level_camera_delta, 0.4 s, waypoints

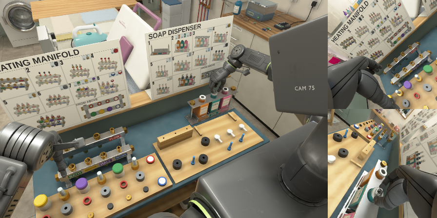R 260 640 799, 0 100 0, -96 0 -30, 10, tips 13 23 104, 13 55 105, 5 37 62, -8 34 56, -17 33 50. L -260 462 299, 0 100 0, 45 0 -89, 81, tips 13 10 103, 18 -89 104, 3 -90 105, -11 -90 102, -24 -88 86. Base. Camera 794, 1 69 72, 100 -1 0

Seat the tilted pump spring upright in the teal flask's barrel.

R500500500500500500490t501509498i501491498m500500497r500500497l500500498 L500500500 B500500500
